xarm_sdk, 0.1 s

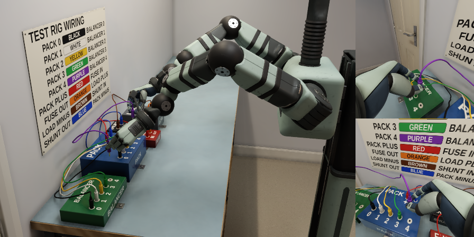R 642 75 183, 9 70 -70, 99 -10 3, 1, tips 12 30 104, 13 50 105, 6 38 54, -8 36 47. L 641 312 165, 72 -7 -69, -10 -100 0, 2, tips 13 -28 104, 13 -48 106, 6 -37 55, -8 -35 49. Base. Camera 254 1228 678, 18 -90 -40, -98 -20 1
right.set_servo_cartesian([642.4, 74.7, 183.0, 177.7, -45.1, 85.9])
right.set_gripper_position(13)
right.move_thumb(12.3, 29.9, 104.2)
right.move_index(13.3, 49.7, 105.1)
right.move_middle(5.7, 37.8, 53.6)
right.move_ring(-8.5, 35.8, 47.4)
left.set_servo_cartesian([641.2, 312.1, 165.4, -179.7, -46.4, -6.0])
left.set_gripper_position(20)
left.move_thumb(12.9, -28.2, 104.5)
left.move_index(13.4, -48.2, 106.0)
left.move_middle(5.6, -37.1, 54.6)
left.move_ring(-8.3, -34.7, 49.0)
base.move(0.0, 0.0, 0.0)

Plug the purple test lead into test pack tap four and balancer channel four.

right.set_servo_cartesian([645.3, 74.4, 157.4, 177.5, -45.3, 87.0])
right.set_gripper_position(0)
right.move_thumb(13.2, 35.8, 102.4)
right.move_index(14.3, 43.6, 103.1)
right.move_middle(5.6, 37.9, 53.4)
right.move_ring(-8.5, 35.5, 48.1)
left.set_servo_cartesian([643.3, 312.2, 131.0, -179.5, -46.7, -5.4])
left.set_gripper_position(5)
left.move_thumb(14.1, -34.5, 103.2)
left.move_index(14.5, -41.2, 103.8)
left.move_middle(5.5, -37.0, 54.2)
left.move_ring(-8.3, -34.7, 48.9)
base.move(-0.1, 0.0, 0.0)
